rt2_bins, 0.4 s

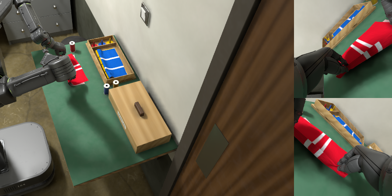R 432 5 37, 0 0 -100, 100 3 0, 0, tips 12 31 106, 20 41 105, 6 42 106, -9 34 55, -18 33 49. L 428 181 37, 0 0 -100, -100 -2 0, 0, tips 12 -33 105, 20 -43 105, 3 -41 107, -8 -34 53, -18 -33 48. Base. Camera 229 -1163 1335, 33 53 -78, 91 -41 11

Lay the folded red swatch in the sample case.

0 131 128 136 128 128 128 255 129 129 127 128 128 128 128 128 128 128 128 126 128 128 126 131 128 136 128 128 128 255 128 128 128 128 128 128 128 128 128 128 128 127 128 128 126 128 128 128
